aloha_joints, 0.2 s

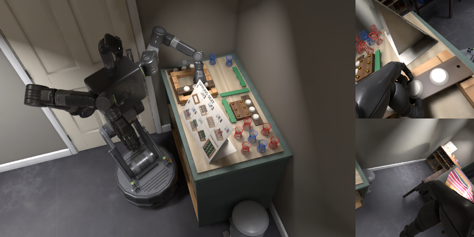R joints -10 146 39 114 -63 58 -125, 398 -174 463, 0 0 -100, 100 0 0, 96, tips 15 -12 123, 21 106 124, 4 106 125, -13 107 122, -28 104 102. L joints 96 135 -116 111 111 -61 -58, 100 509 78, -19 -11 -98, -88 46 12, 32, tips 16 -15 111, 16 -77 111, 6 -45 62, -10 -43 56, -22 -42 51. Torso joints 369. Base. Camera 1188 -463 1607, -50 36 -79, 66 75 -8
[1.674, 2.355, -2.019, 1.933, 1.935, -1.069, -1.016, 0.33, 0.016, -0.015, 0.111, 0.016, -0.077, 0.111, 0.006, -0.045, 0.062, -0.010, -0.043, 0.056, -0.022, -0.042, 0.051, -0.167, 2.545, 0.674, 1.985, -1.095, 1.013, -2.174, 1.00, 0.015, -0.012, 0.123, 0.021, 0.106, 0.124, 0.004, 0.106, 0.125, -0.013, 0.107, 0.122, -0.028, 0.104, 0.102, 0.369, 0.000, 0.000, 0.000]

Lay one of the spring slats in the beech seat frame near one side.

[1.676, 2.355, -2.021, 1.929, 1.939, -1.069, -1.014, 0.17, 0.018, -0.035, 0.105, 0.017, -0.060, 0.106, 0.006, -0.045, 0.062, -0.010, -0.044, 0.055, -0.021, -0.041, 0.052, -0.167, 2.544, 0.673, 1.985, -1.095, 1.013, -2.174, 1.00, 0.015, -0.012, 0.123, 0.021, 0.106, 0.124, 0.004, 0.106, 0.125, -0.013, 0.107, 0.122, -0.028, 0.104, 0.102, 0.369, 0.000, 0.000, 0.000]
